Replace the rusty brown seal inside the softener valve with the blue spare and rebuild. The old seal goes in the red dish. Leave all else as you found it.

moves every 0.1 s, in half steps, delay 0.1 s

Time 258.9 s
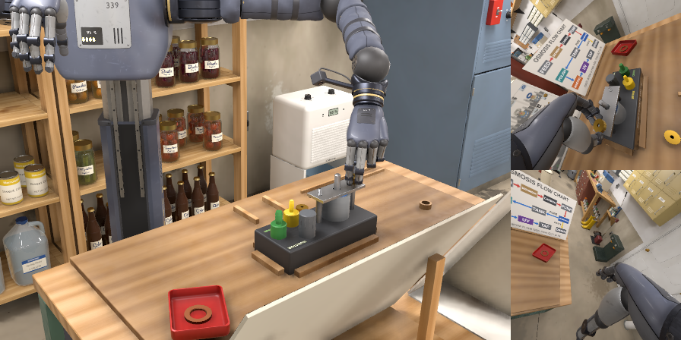C522 R415551500499600501504501400096t515488623i521606624m504606625r487607622l472604602e334510534 L549612516500600500519500598017t510469623i524436625m506438624r490457556l478458550e551543615

hold
Lt504491498
L496498501t502495499i499503499m500501500
L496494501t499500500i500499500m500499500
L496472501t500502500i500498500m500498500
L493450503500498500500t500503500i500497500m500497500
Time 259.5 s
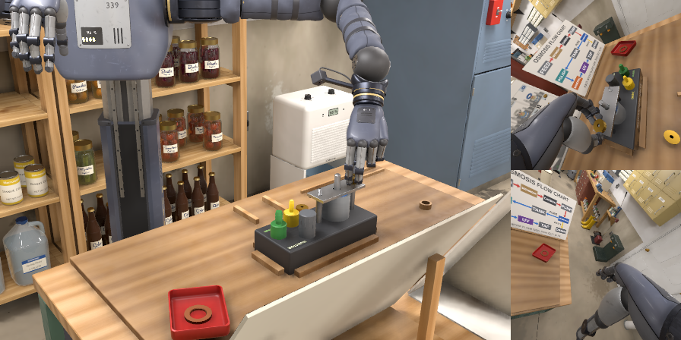C522 R415551500499600501503501400096t515488623i521606624m504606625r487607622l472604602e334510534 L549610516500600500519500598020t510471624i524435625m506436624r490457556l478458550e551543616

L480440516500480500500t501504500i500496500m500496500
L464454532502462499500t502507500i500494500m500493500r500501502l500501503
L454502542502450499500t503506501m500494501r500502506l501503504e492510545
L448554544500444500500t503504501r500502504l501502506e494510531
L446580544500442500500r500502506l500501503e497506513
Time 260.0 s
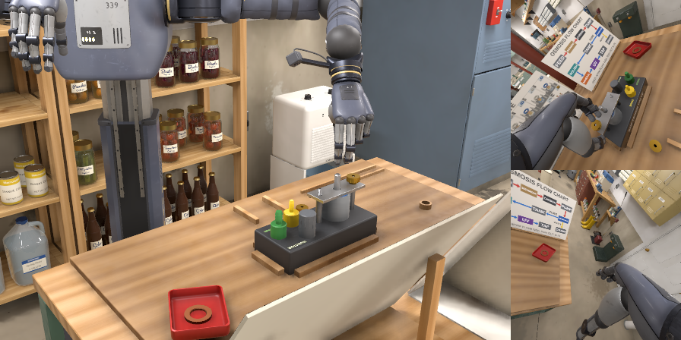C522 R415551501500600501503501400096t515488623i521606624m504606625r487607622l472604602e334510534 L540607524500600500485500599035t513478624i524428625m506429625r490459560l479461555e550545626

L447586543500442500500t502500500m500499500r500501505l500500502
L449588541500444500500t501500500r500501505l500500502
L450586540498446501500r500500502l501501502
L466574528498460501500r500500501l501500502
L483560514500478500500
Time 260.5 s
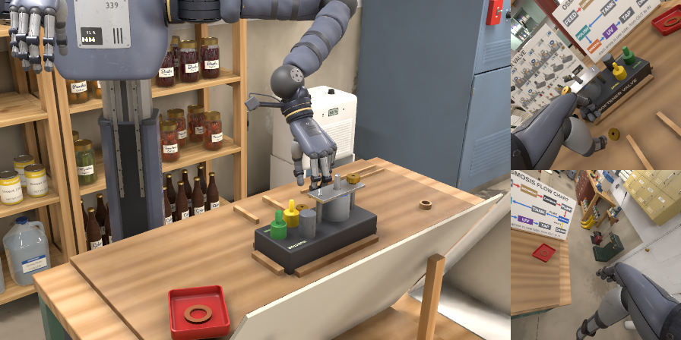C522 R415551500500600501503501400096t515488623i521606624m504606625r487607622l472604602e334510534 L527629534500600500442500581035t515478625i524428625m506428625r490460566l479462558e551544616

L494538505500492500500l500500501
Ll500500501
hold
L500498500
Lt500497500i499502500m500502500
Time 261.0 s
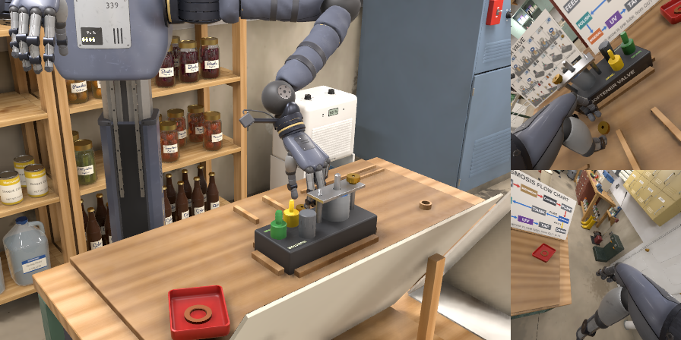C522 R415551500500600501504501400096t515488623i521606624m504606625r487607622l472604602e334510534 L526634535500600500439500579036t515478625i524428625m506428625r490460566l479461559e551545612

L499508498t500494500i499505500m500505500
L499518498
L500524500t500495500i500505500m500505500
L500522500t500495500i500505500m500505500
L500514500t500495500i500505500m500505500
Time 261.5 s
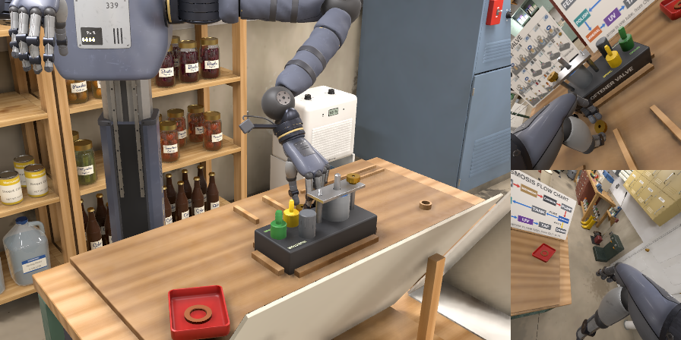C522 R415551500500600501503501400096t515488623i521606624m504606625r487607622l472604602e334510534 L526638535500600500439500579022t515472625i523434625m506435625r490460566l479461559e551545609

Lt501500500i500502500m500505500
Lt501496499m500501500
Lt501489497i500504499m500503498r500500498l500499499
Lt501483495i499507498m500506497r500500497l501500497
Lt502481494i499508497m499507497l501500497
Li498509497m499508497r500500497l501499497
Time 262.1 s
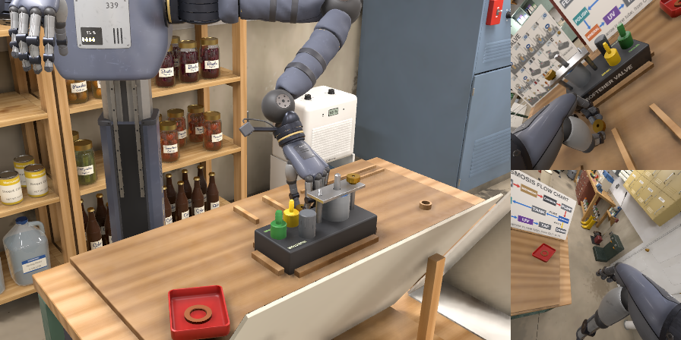C522 R415551500500600501503501400096t515488623i521606624m504606625r487607622l472604602e334510534 L526639535500600500439500579018t515469624i524436625m507437625r490460564l479461557e551545608

L500484500r500500497l501499498
L500462497500498500500l500500498
L502436483500488500500r500500497l500500498
L505418468500476500500
L507412451500464500500t501483495r500499497l500499498
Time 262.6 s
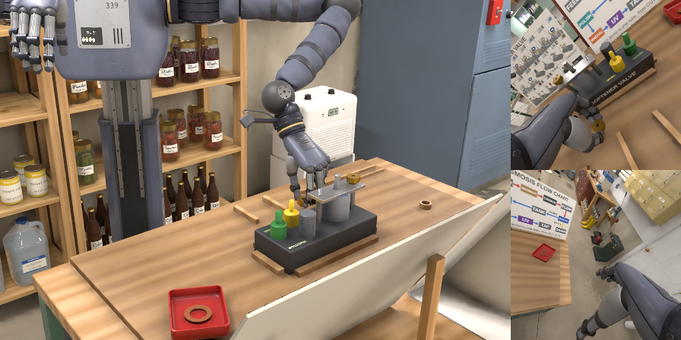C522 R415551500500600501503501400096t515488623i521606624m504606625r487607622l472604602e334510534 L526629533500600500434500575018t515469624i523436625m506437625r490460560l479460554e551544611

L505416439500456500500
L509418434502454499500
L509418434502454499500r499499499l500499499
L510418436500452500500
L508420437500452500500
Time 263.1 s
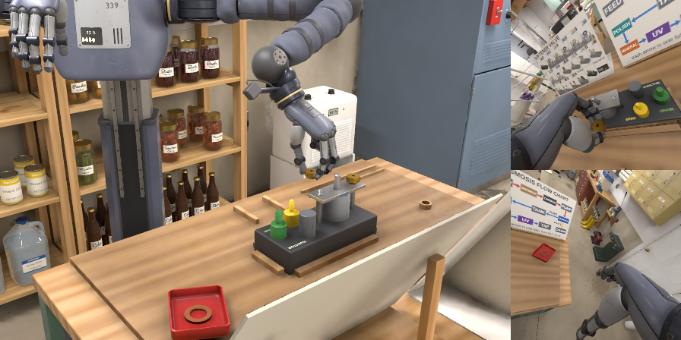C522 R415551500499600501503501400096t515488623i521606624m504606625r487607622l472604602e334510534 L529607516500600500410500543018t515469624i523436625m506437625r490459557l478459552e549540592

L507450435500452500500r500499499
L507490435502454499500
L508522455500468497500
L505538481499486498500
L502530499
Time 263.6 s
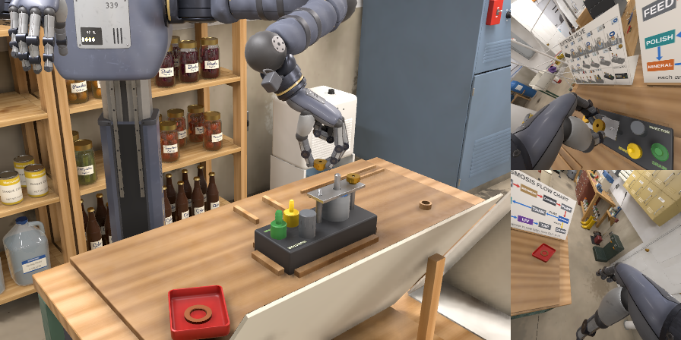C522 R415551500500600501503501400096t515488623i521606624m504606625r487607622l472604602e334510534 L530601502500600500400500507018t515469624i523436625m506437625r490458556l478458551e542538574

L500512503
hold
L500500500500500500500
hold
L500510500
